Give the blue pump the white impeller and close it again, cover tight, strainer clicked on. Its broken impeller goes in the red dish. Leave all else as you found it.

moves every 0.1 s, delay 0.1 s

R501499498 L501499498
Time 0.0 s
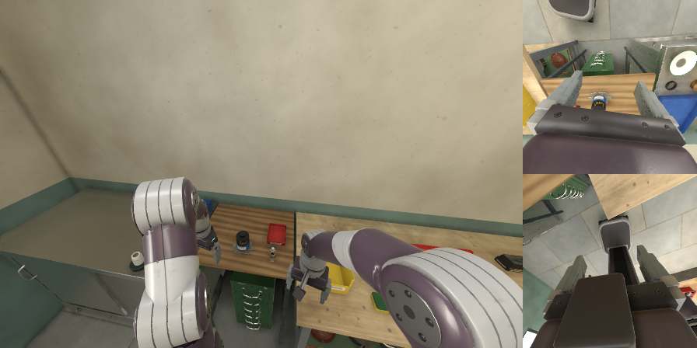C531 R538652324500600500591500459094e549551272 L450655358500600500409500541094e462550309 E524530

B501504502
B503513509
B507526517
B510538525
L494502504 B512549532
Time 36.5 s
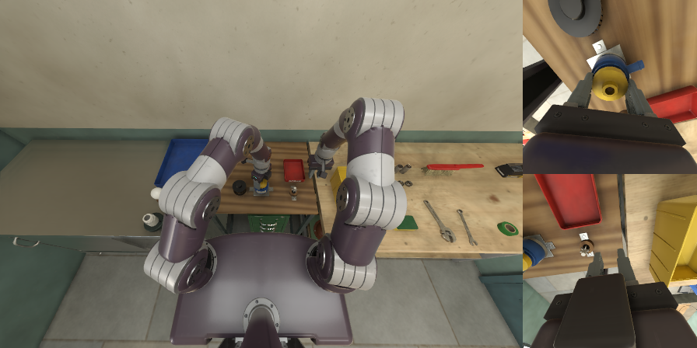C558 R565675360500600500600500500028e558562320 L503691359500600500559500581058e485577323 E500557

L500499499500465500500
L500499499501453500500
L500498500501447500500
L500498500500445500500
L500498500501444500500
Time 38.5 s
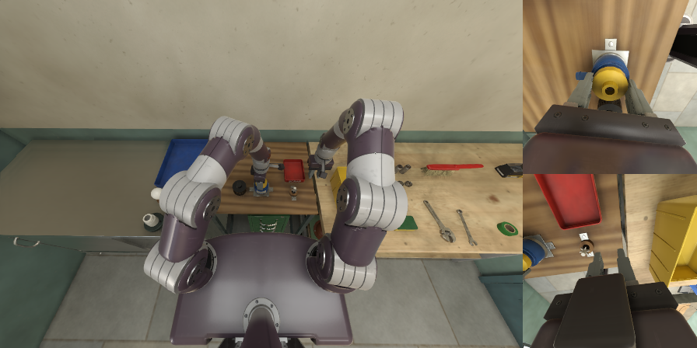C558 R565676360500600500600500500028e558562320 L503691359500600501492501400058e485577323 E500557

L499497499500449500500
L499497499500457500500
L499498498500471500500
L499500498500487500500
L499500498500497500500
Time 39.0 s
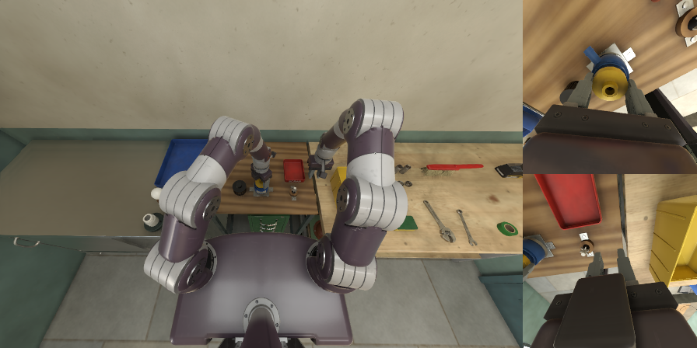C558 R565676360500600500600500500028e559563320 L503691359500600500567500426058e485577323 E500557

hold
L499499499
R496499499 L499496499
R490499499 L499492499
R479499498 L497485499500499500500
R465500498 L493478499500498500500
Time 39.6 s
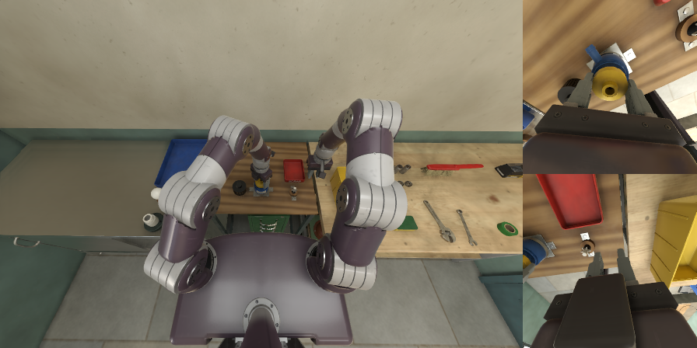C558 R563676360500600500600500500028e557562320 L503690359500600500569500428058e485576323 E500557

R455501498 L479477498500495500500
R449501498 L462483499500491500500
R446501497 L449491499499488500500
R446501497 L443496498499485500500
R447502498 L442498498500484501500
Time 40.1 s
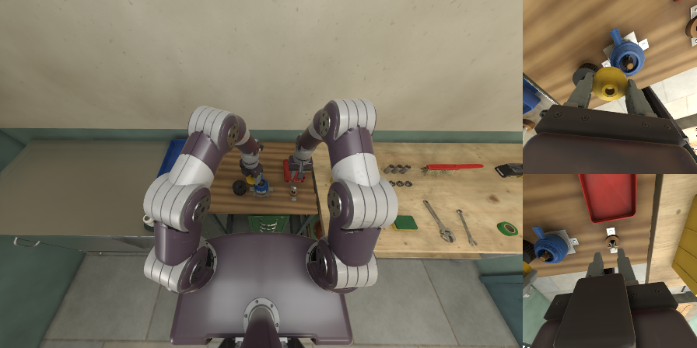C558 R541677360500600500600500500028e544563320 L489681359501600500577500437058e475567321 E500557

R447502498 L443499498500484501500
R448503498 L444500498500484501500
R448505498 L445500499500484501500
R455507498 L454500498500486501500
R466509498 L468499498500490501500
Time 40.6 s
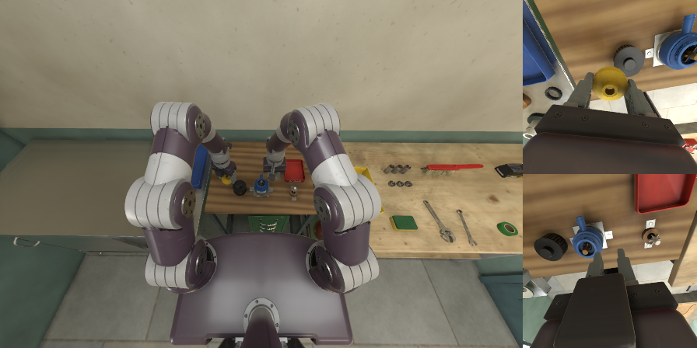C558 R514679359501600500600499500028e528566320 L460681359501600500592499461058e458565322 E500557

R479509498 L483499499500495501500
R490508499 L494499499500498501500
R497506499
hold
hold
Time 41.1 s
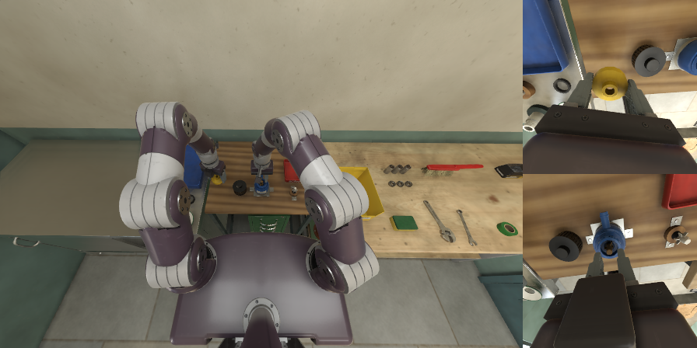C558 R503683359500600500600500500028e522571321 L451681359500600500596500471058e452565322 E500557

hold
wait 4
L501499499
hold
R502499499 L502499499
hold
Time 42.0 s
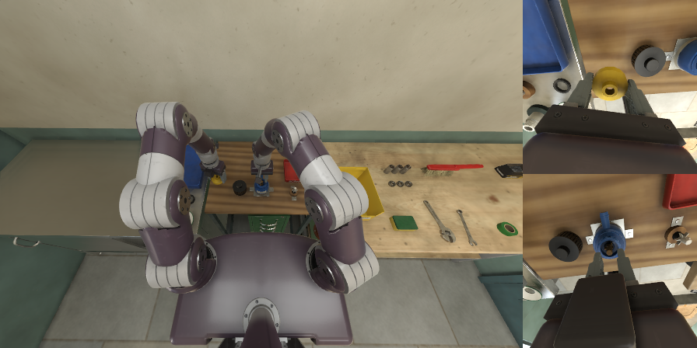C558 R503683359500600500600500500028e522571321 L451681359500600500596500470058e453565322 E500557

L502499499
hold
hold
R500503499
R500506499
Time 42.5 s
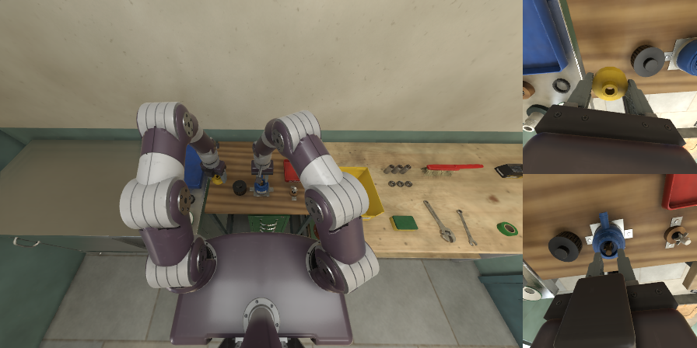C558 R504683359500600500600500500028e522571321 L451681359500600500596500470058e453565322 E500557

R500509498
R500509498
R500508498
R500506498
hold
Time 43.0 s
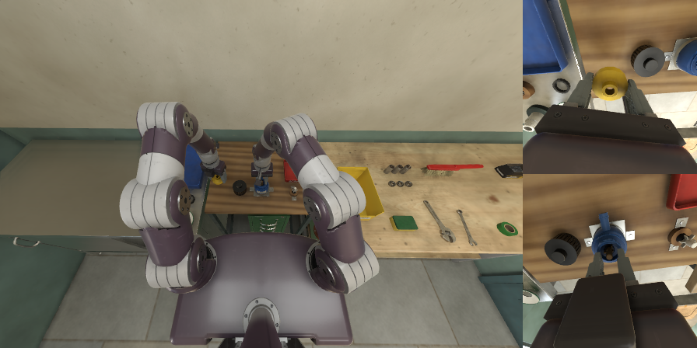C558 R503688359500600500600500500028e521574322 L451681359500600500596500470058e453565322 E500557

R501500499
hold
hold
hold
R500499499500500500472
hold
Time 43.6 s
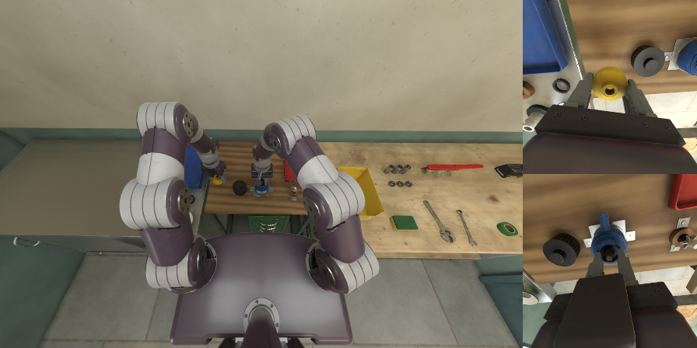C558 R503689359500600500600500500023e521575322 L451681359500600500596500470058e453565322 E500557

hold
hold
R501496499
R501492499
R501484499
R501476499
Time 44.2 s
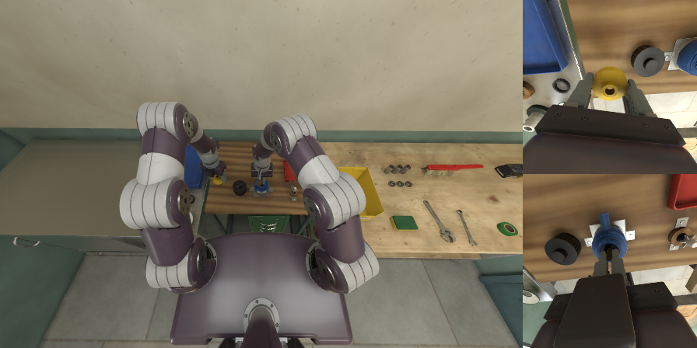C558 R503687359500600500600500500010e521574322 L451681359500600500596500470058e453565322 E500557

R506473502
R516475507
R528483513
R541492520
R548500523
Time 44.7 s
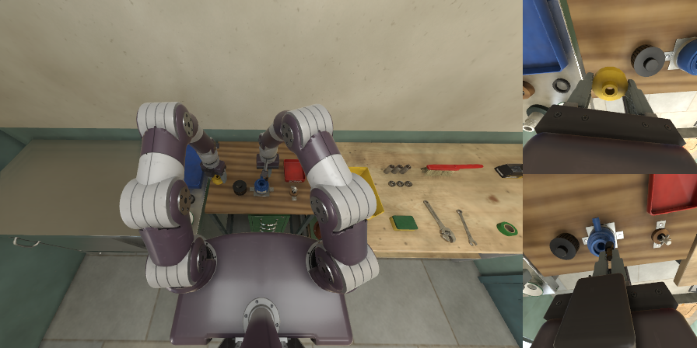C558 R512675363499600500600501500010e527566320 L451681360500600500596500470058e453565322 E500557

R551506524
R550510524
R550513523
R548515521
R544517520
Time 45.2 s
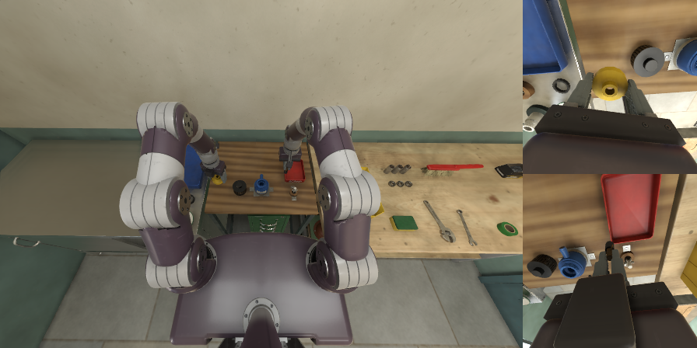C558 R537680375499600499600501500010e541572327 L451681359500600500596500470058e453565322 E500557

R536516516
R523514510
R511510505
hold
hold
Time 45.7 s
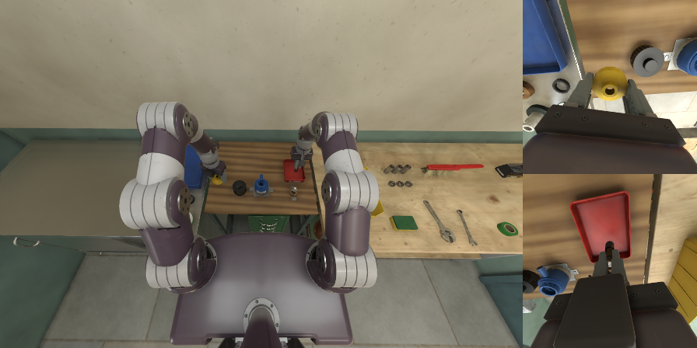C558 R551687381500600499600500500010e550581333 L451681359500600500596500470058e452565322 E500557

hold
hold
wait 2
R500505499
R500511499 L500499499
R500516499
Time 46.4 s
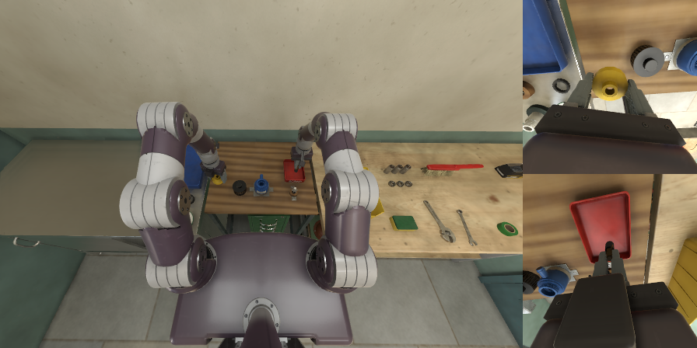C558 R551688382500600500600500500010e550582333 L451681359500600500596500470058e453565322 E500557

R500518499
R500515498
R500509498
hold
hold
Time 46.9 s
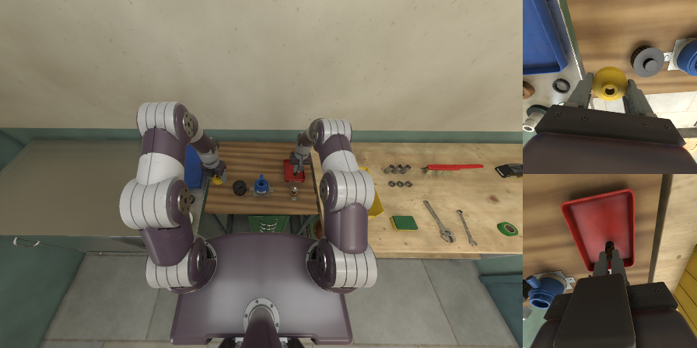C558 R550696381500600499600500500010e550587335 L451681359500600500596500470058e453565322 E500557

hold
hold
R500499499
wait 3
R500499499500500500517
hold
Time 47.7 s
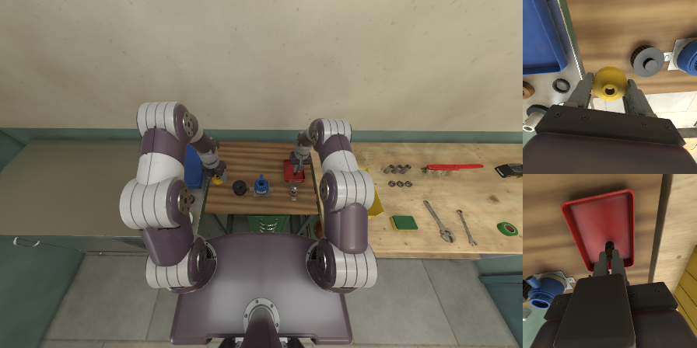C558 R550696382500600500600500500010e550587335 L451681359500600500596500470058e453565322 E500557

hold
hold
R500497499
R500490499
R500484496
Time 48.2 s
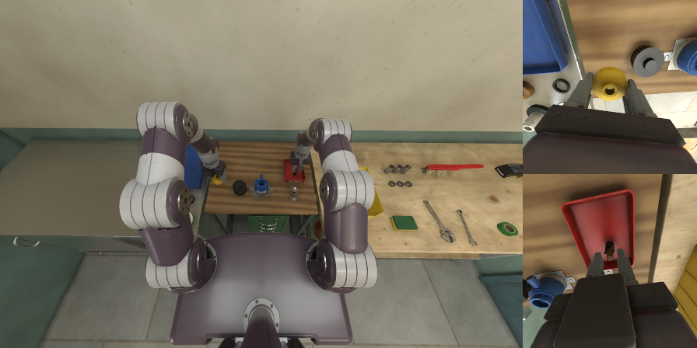C558 R550695381500600499600500500027e550587335 L451681359500600500596500470058e453565322 E500557

R499479489
R497480478
R494486462
R493494450500500500500
R493500446
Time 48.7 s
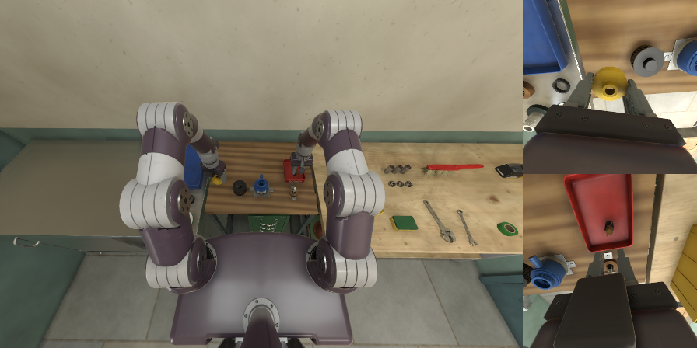C558 R549687370500600500600500500027e549576329 L451681359500600500596500470058e453565322 E500557

R494503454
R495505468
R497505482
R499503492
hold
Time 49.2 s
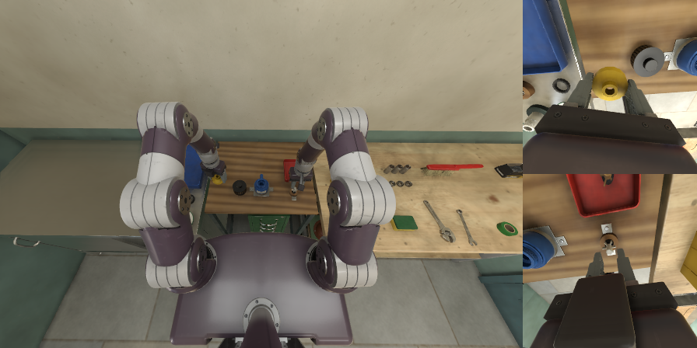C558 R546689354500600500600500500027e547569324 L451681360500600500596500470058e453565322 E500557

hold
hold
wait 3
R500504499
R500508499
R499512498
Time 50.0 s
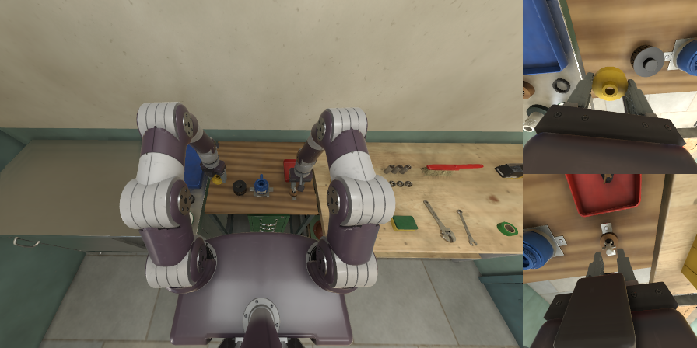C558 R546691353500600500600500500027e547570324 L451681359500600500596500470058e453565322 E500557

R499512498
R499510498
R500507498
R500504498
R500501499
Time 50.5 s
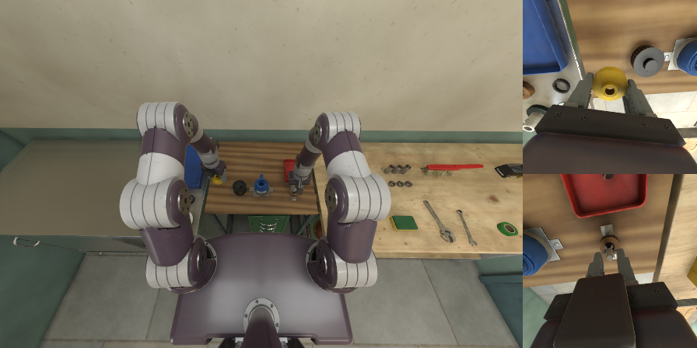C558 R546696353500600500600500500027e547575326 L451681359500600500596500470058e453565322 E500557

hold
hold
hold
R500499499500500500472
hold
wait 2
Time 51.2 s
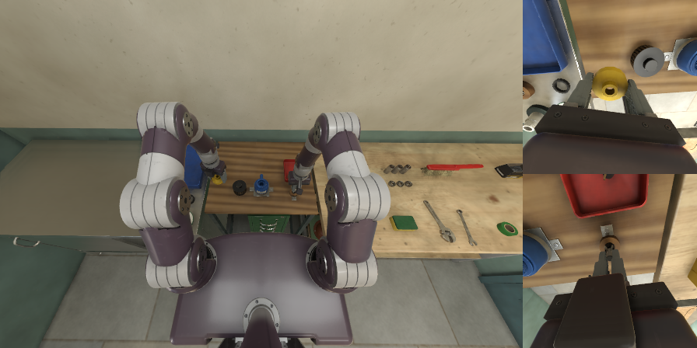C558 R545696353500600500600500500010e547575326 L451681359500600500596500470058e453565322 E500557

R500496499
R500492499
R500484499
R500475499
R495467500
R486461501
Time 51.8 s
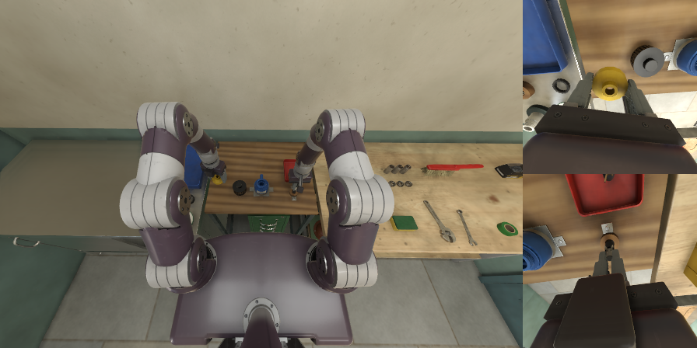C558 R545690353500600500600500500010e547570323 L451681359500600500596500470058e453565322 E500557

R473464503
R460475505
R451486506
R447495507
R446499506
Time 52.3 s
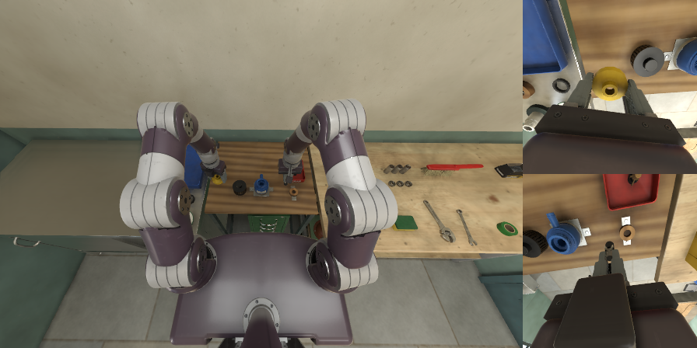C558 R530675355501600500600499500010e538561317 L451681360500600500596500470058e453565322 E500557

R447501506
R454504505
R465511503
R478514501
R491513500
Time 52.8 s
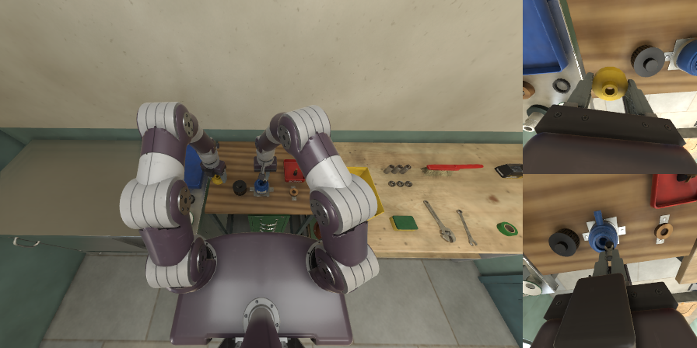C558 R506677359501600500600499500010e524567318 L451681359500600500596500470058e453565322 E500557

R498508500
R501503499
hold
hold
hold
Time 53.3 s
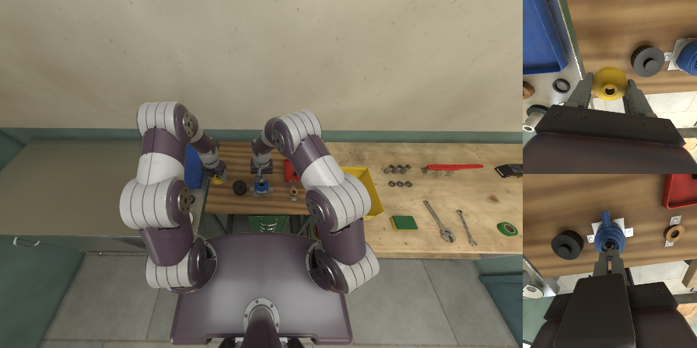C558 R503681359500600500600500500010e522570320 L451681359500600500596500470058e453565322 E500557

hold
R501501499
R501503499
R501504499
R500504499
R500504499
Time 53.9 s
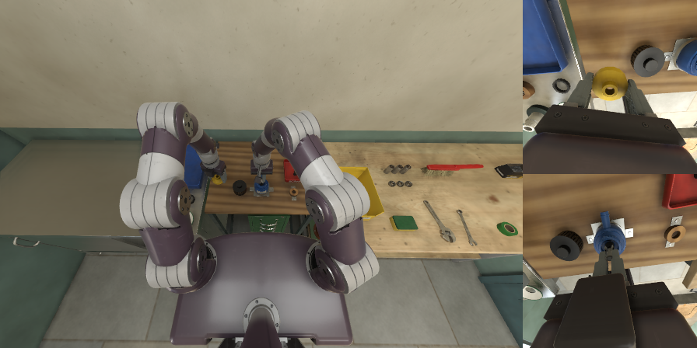C558 R503683359500600500600500500010e522571320 L451681359500600500596500470058e453565322 E500557

R501505499
R501505499
R501504499
R500504499
R500504499
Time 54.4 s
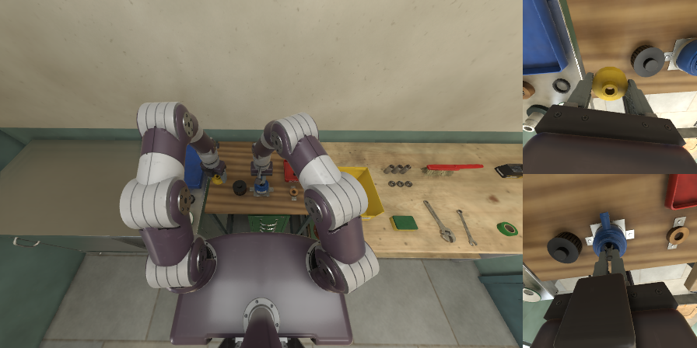C558 R503685359500600500600500500010e521573321 L451681359500600500596500470058e453565322 E500557

R501505499
R501505499
R501505499
R501504499
R501503499
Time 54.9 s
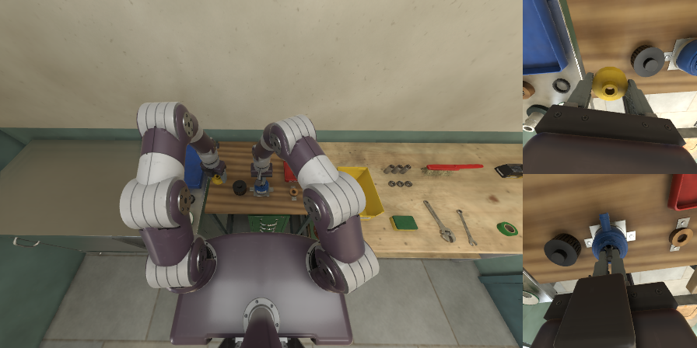C558 R503688359500600500600500500010e521575322 L451681359500600500596500470058e453565322 E500557

hold
hold
hold
R501499499
hold
hold
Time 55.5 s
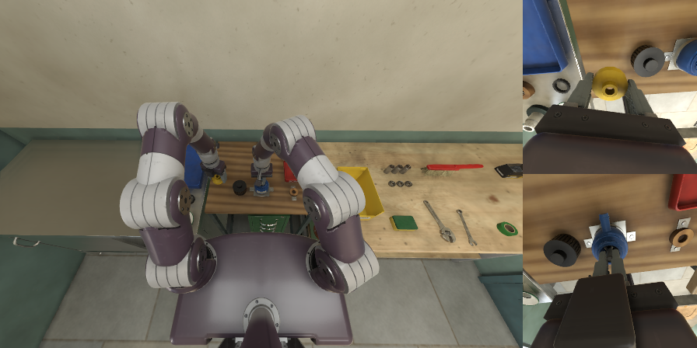C558 R503689359500600500600500500010e521575322 L451681360500600500596500470058e453565322 E500557

hold
R501499499500500500519
hold
hold
hold
R500497499
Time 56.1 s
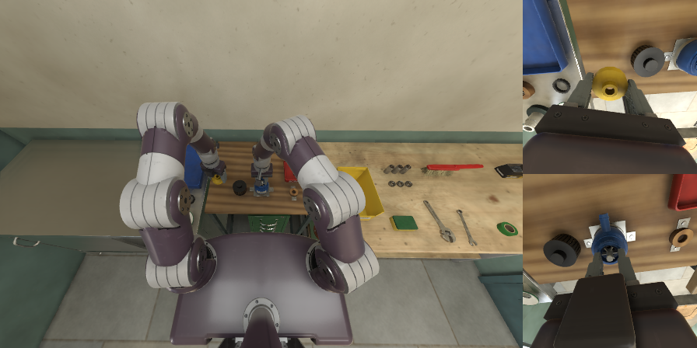C558 R503689359500600500600500500029e521575322 L451681359500600500596500470058e453565322 E500557

R500492499
R503485499 L503499499500501500500
R509477499 L509499499500503500500
R520475499 L520499499500506500500
R535480499 L534499499500510500500
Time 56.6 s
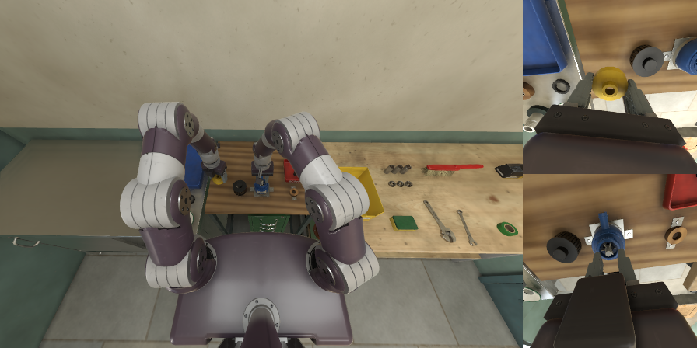C558 R505683359500600500600500500029e523571320 L453681359500600500595500469058e454565322 E500557

R547487500 L545499499500513500500
R553493500 L552499500500515500500
R555496500 L555499500500515499500
R554497500 L556499500500515499500
R553497500 L554499500500515499500
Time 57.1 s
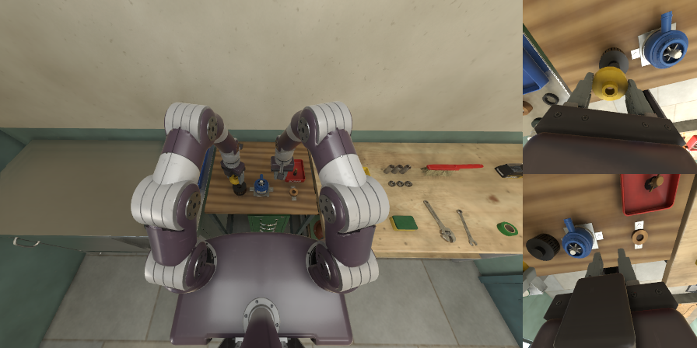C558 R527677359499600500600501500029e536564319 L475681359499600500585501448058e467566322 E500557

R553497500 L554501500501515499500
R553497499 L549504499501513499500
R550498499 L538511499500509499500
R542498500 L524516499500506499500
R530498500 L510516500
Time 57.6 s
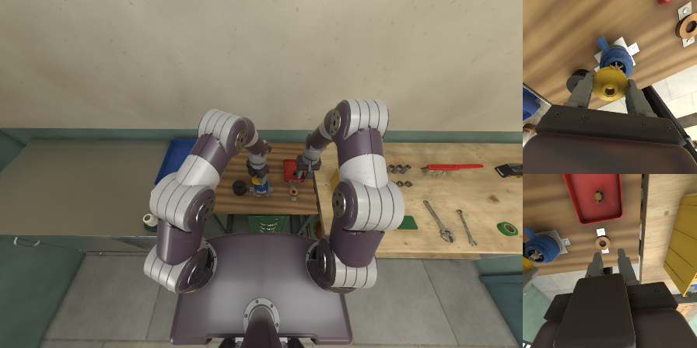C558 R554676359499600500600501500029e552562319 L500683359499600500571501429058e482571321 E500557

R517499500 L501511500
R506499499 L498505499
hold
hold
R500499499 L500499499
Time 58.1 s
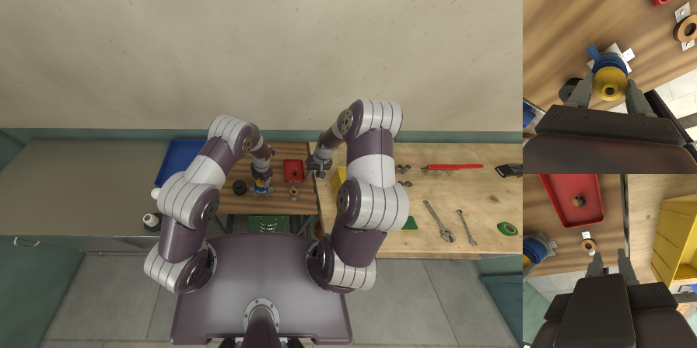C558 R563675359500600499600500500029e557562319 L503689359500600500569500428058e485575322 E500557

hold
hold
hold
R499499499501500500500
hold
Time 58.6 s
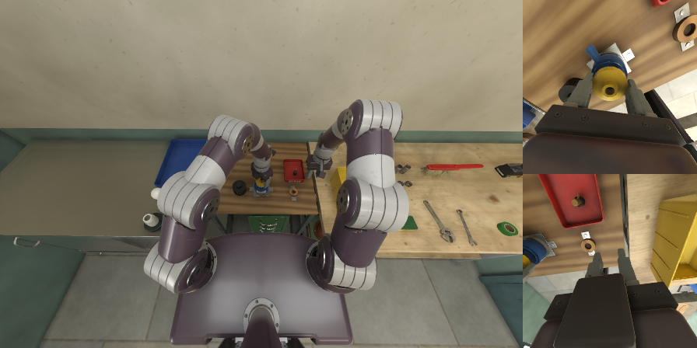C558 R563675359500600499600500500029e557562319 L503688359500600500569500428058e485575322 E500557

L498499499
L497499499
hold
hold
hold
L499502499
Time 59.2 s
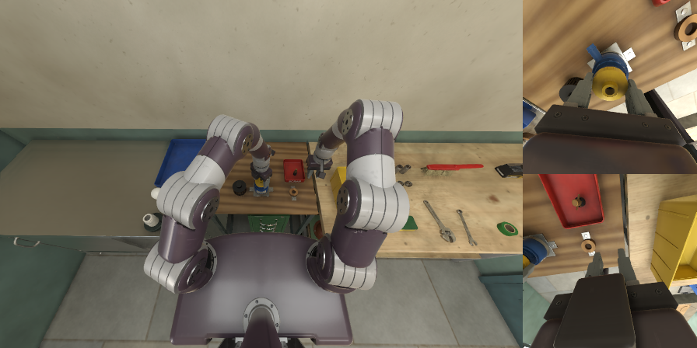C558 R564675359500600500600500500029e557562319 L503688359500600500569500428058e484575322 E500557

L499504499
L499505499
L499505499
L499504499
L499502499
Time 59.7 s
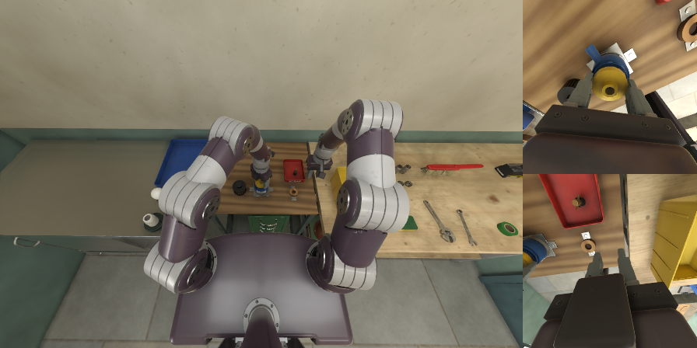C558 R563675359500600500600500500029e557562319 L503691359500600500569500428058e485577323 E500557

hold
L498500500500502500500
L498500500500513500500
L498500500500527500500
L498500500500541500500
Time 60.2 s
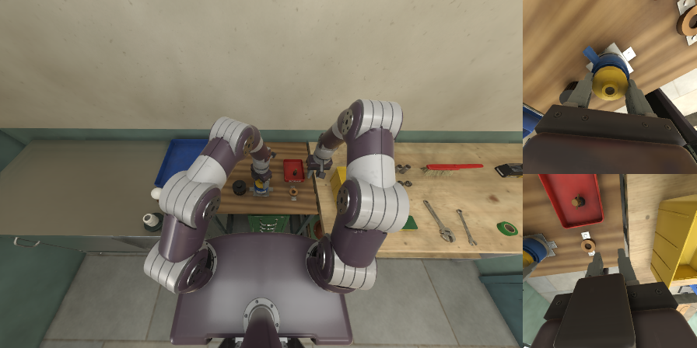C558 R563675360500600500600500500029e557562319 L503691360500600500560500420058e485577324 E500557

L498501500500550499500
L498501500500553500500
L498500500499554500500
L499500500499555500500
L499500500499556500500
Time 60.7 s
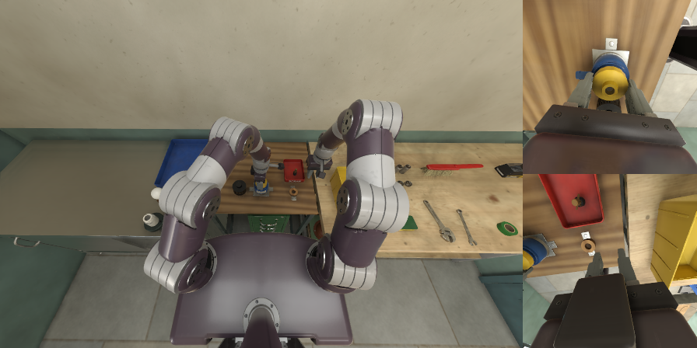C558 R563675360500600500600500500029e557562319 L503692360500600501474500404058e485577324 E500557

L499500500499555500500
L499500500499554500500
L499500500499555500500
L499500500500555500500
L499500500500555500500
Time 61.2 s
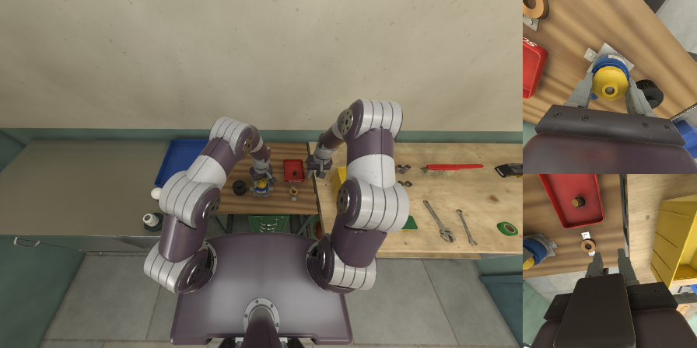C558 R563675360500600500600500500029e557562319 L503692360500600500405500469058e485578324 E500557

L499500500500555500500
L499500500500555500500
L499500500500555500500
L499500500500554500500
L499500499500555500500
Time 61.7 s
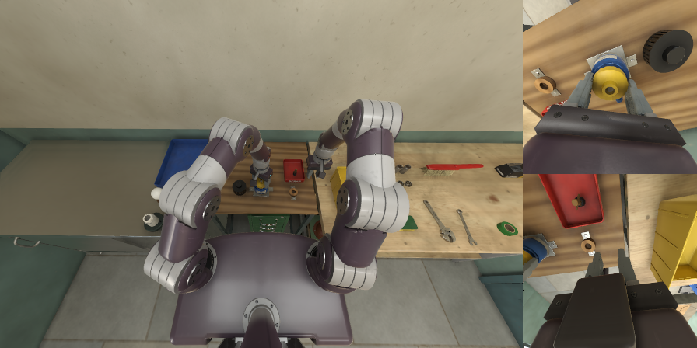C558 R563675360500600500600500500029e557562319 L503692360500600500422500562058e485578324 E500557

L499500499500555500500
L499500499500555500500
L499500499500554500500
L498500499500554500500
L498500499500554500500
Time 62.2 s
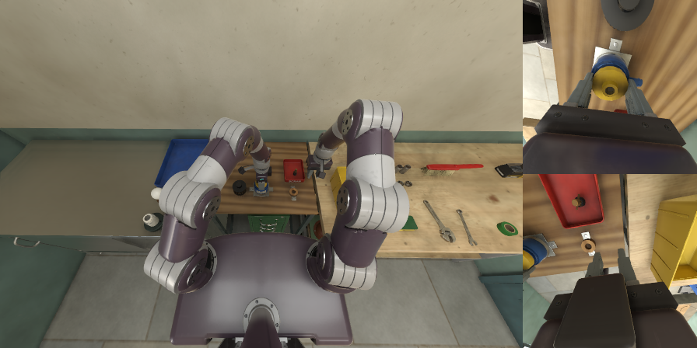C558 R563675360500600500600500500029e557562319 L503692359500600500509500600058e485578324 E500557

L498500499500554500500
L498500499500555500500
L498500499500554500500
L498500499500554500500
L498500500499553500500
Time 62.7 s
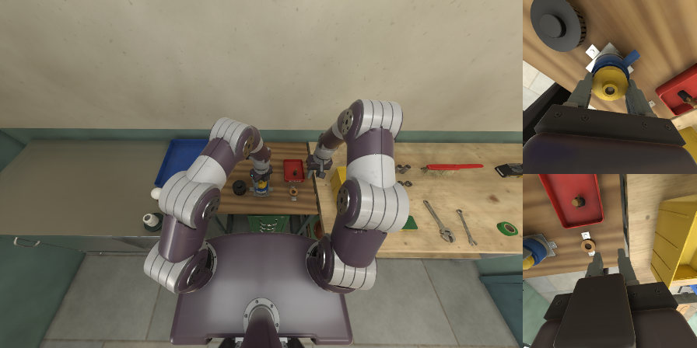C558 R563675360500600500600500500029e557562319 L503692359500600500588500548058e485578323 E500557

L498500500499545500500
L498500500500536500500
L498500500500521500500
hold
hold
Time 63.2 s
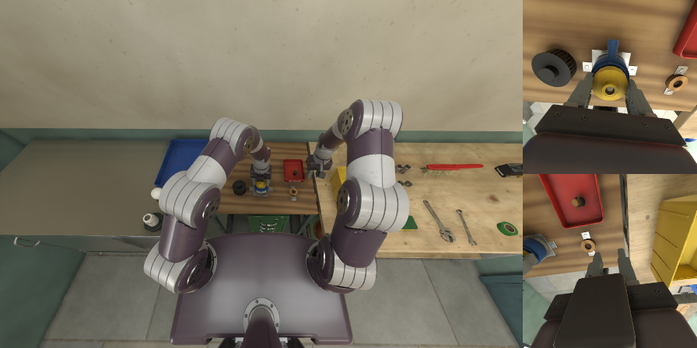C558 R563675360500600500600500500029e557562319 L503692359500600500599500487058e485578324 E500557

hold
L499499499500500500500
hold
hold
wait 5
L499499499500500500510
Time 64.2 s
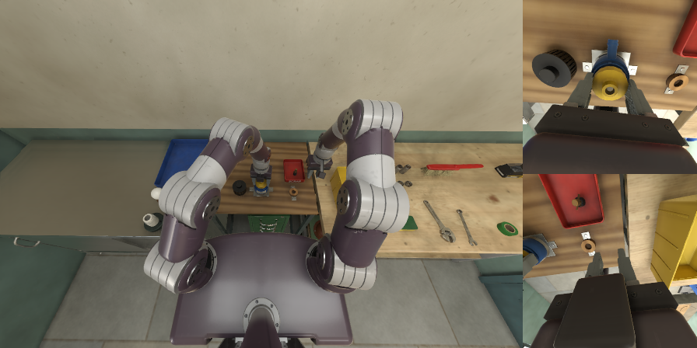C558 R563675359500600500600500500029e557562319 L503692359500600500599500486058e485578323 E500557

L499499499500500500509
hold
hold
L499499499500496500500
L499500499501483500500
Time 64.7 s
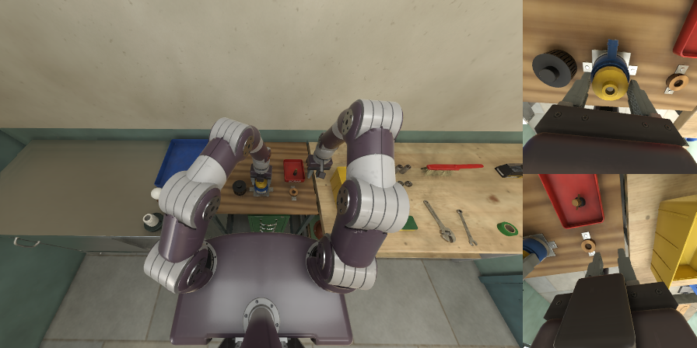C558 R564675359500600500600500500029e557562319 L503692359500600500599500486067e485578323 E500557

L499500500501469500500
L499500500500455500500
L499499500500446500500
L499499499500441500500
L499499499500440500500
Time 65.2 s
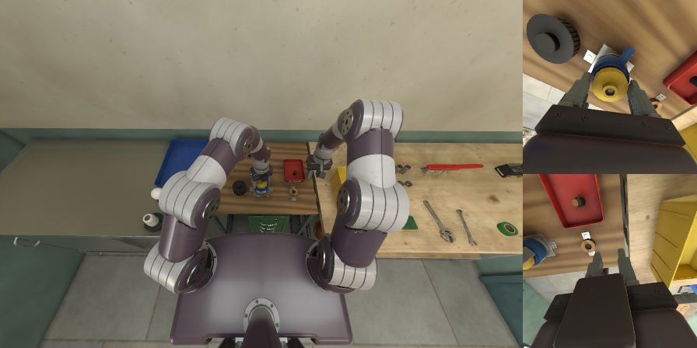C558 R564675359500600500600500500029e557562319 L503692360500600500589500546067e485578323 E500557

L499499499500440501500
L499499499500440501500
L500499499500441500500
L499499499500440500500
L499499499500440500500
